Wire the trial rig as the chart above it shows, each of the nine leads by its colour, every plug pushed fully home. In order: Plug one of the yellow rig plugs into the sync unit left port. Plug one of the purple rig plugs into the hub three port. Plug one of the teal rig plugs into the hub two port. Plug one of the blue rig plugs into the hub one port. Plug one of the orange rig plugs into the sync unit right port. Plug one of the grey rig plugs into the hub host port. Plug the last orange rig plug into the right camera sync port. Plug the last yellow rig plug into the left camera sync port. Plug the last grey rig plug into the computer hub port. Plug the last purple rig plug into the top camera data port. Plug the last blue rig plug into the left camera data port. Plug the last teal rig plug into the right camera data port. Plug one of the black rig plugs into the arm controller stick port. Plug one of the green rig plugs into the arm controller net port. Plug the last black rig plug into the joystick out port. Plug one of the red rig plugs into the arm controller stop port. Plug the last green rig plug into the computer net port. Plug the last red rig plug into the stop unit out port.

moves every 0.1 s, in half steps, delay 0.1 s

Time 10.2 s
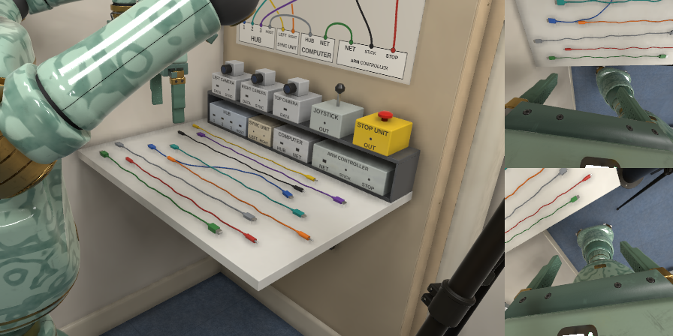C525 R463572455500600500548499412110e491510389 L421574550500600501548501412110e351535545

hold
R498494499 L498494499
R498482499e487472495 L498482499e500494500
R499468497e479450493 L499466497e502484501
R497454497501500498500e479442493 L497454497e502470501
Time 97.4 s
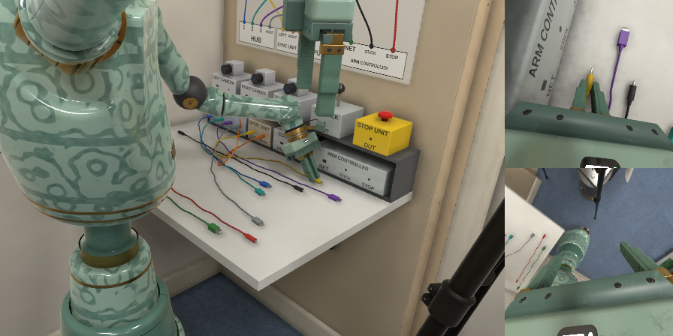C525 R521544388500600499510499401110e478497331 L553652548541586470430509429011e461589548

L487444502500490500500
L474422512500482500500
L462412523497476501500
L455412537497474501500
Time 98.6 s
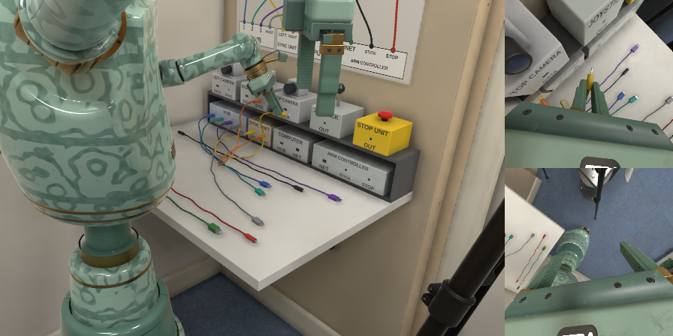C525 R521544388500600500510500401110e478497331 L522607577551586496484506401011e425583567

L428466578499464502500e442482509
L425476580499464502500e444488501
L423486581497462501500e450494493
L422496583497462501500e454498486
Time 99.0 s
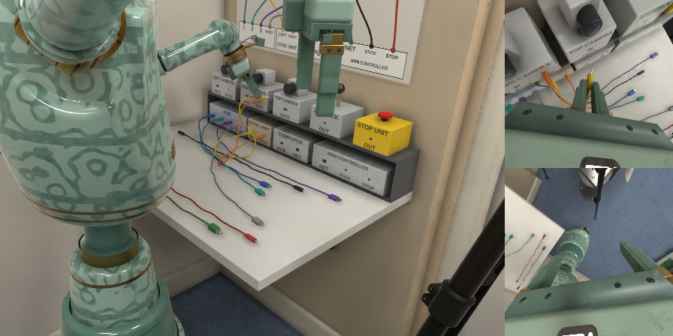C525 R521544388500600500510500401110e478497331 L508602592551586507508504400011e416580568

L420502582499464502500e457500483
L420508582499464502500e464504481
L421516580497462501500
L423520581497462501500
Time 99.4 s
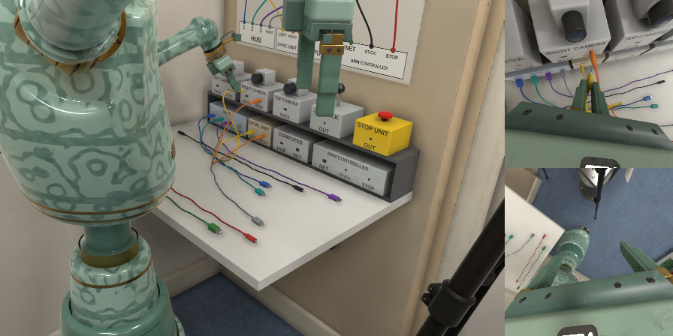C525 R521544388500600500510500401110e478497331 L488604611546586520538502407011e405581563

L424524581499462502500
L436528584500462500500
L452532581498464499500
L477528566500472500500
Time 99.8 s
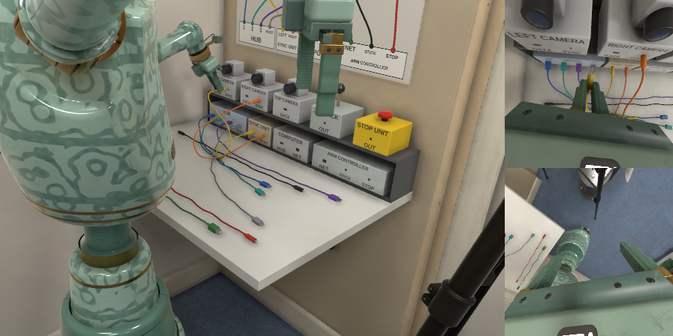C525 R521544388500600500510500401110e478497331 L475610629539587530561500421011e404581562

L498520548500480500500
L507512528e525504507
L508504513
L504500506
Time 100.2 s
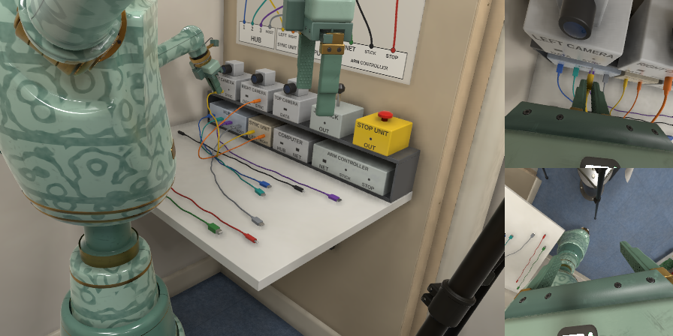C525 R521544388500600499510500401110e478497331 L476613636536587533568500427011e409581564

hold
L500500500
hold
hold
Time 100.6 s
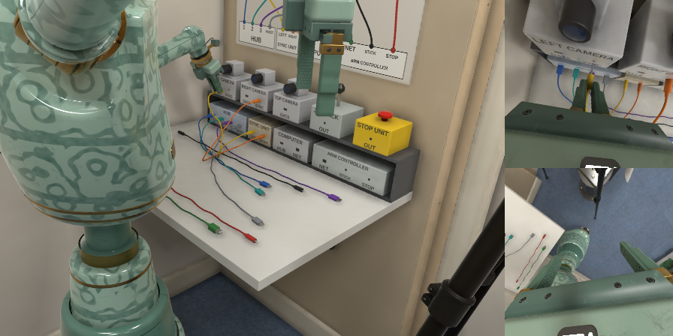C525 R521544388500600499510499401110e478497331 L476613636536587533568500427011e410581564

L506498506
L512498513
L512498513
L511498510
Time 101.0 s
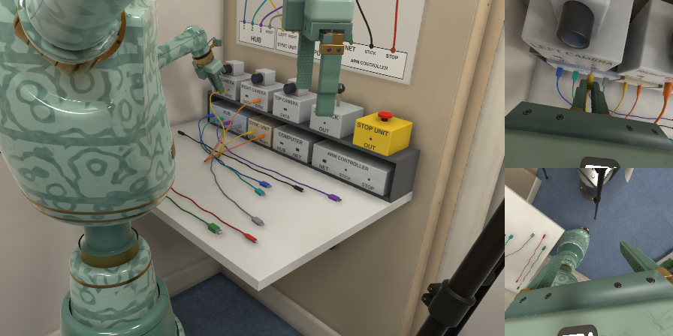C525 R521544388500600499510499401110e478497331 L478613638536587533568500426011e412580566

L509500510
L509500510
L512500513
L516500516
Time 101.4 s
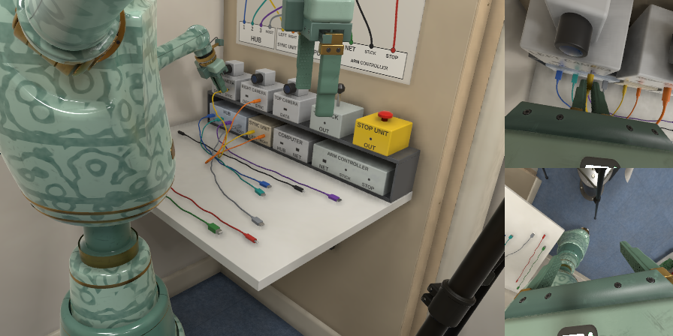C525 R521544388500600500511500401110e478497331 L480613640536587533568500426011e414579568

L517498519
L521498520503498497500
L516500516
hold
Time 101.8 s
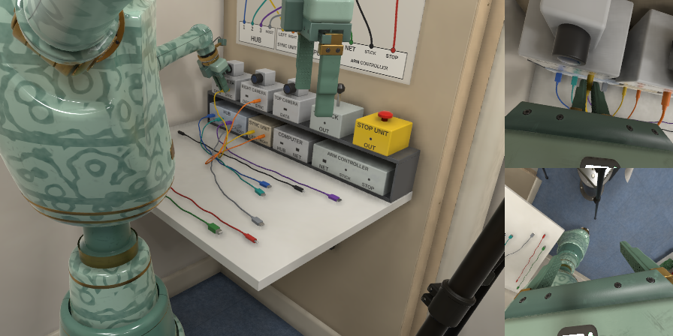C525 R520544388500600500511500401110e478497331 L481613641535588532568500427011e416578570

hold
hold
L504500506
L496500499503498497516
L497500497
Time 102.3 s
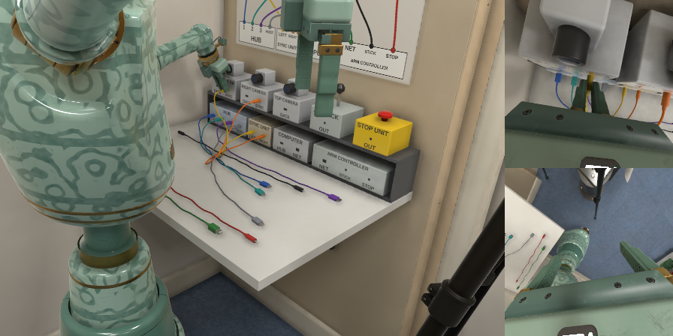C525 R521544388500600499510500401110e478497331 L481613641536588533568500427015e415579569

L497500497503500499500
hold
hold
hold
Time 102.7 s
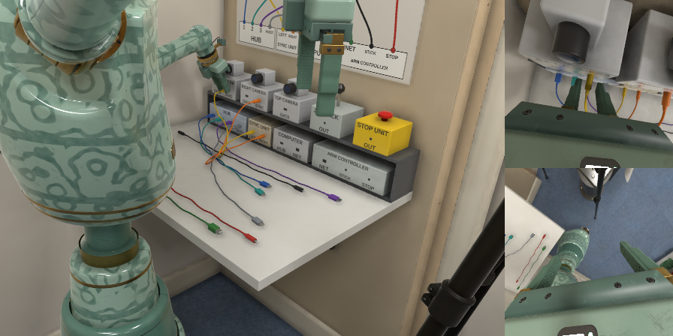C525 R521544388500600499510500401110e478497331 L481613641536587534568500427027e414579568

hold
hold
hold
L493476489500506500500
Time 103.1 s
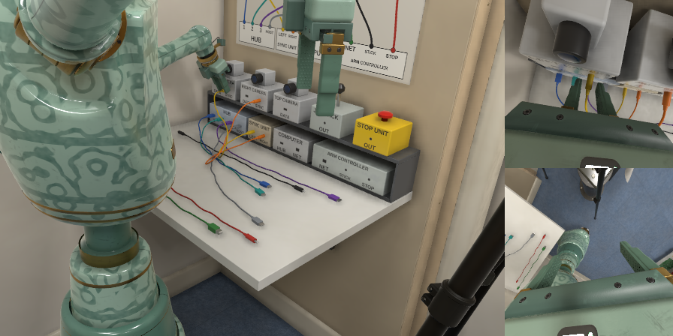C525 R521544388500600499510499401110e478497331 L481613641536587534568500427027e414579568

L490454475500514500500
L497444450500524500500
L505444425500530500503
L516456408500534500500
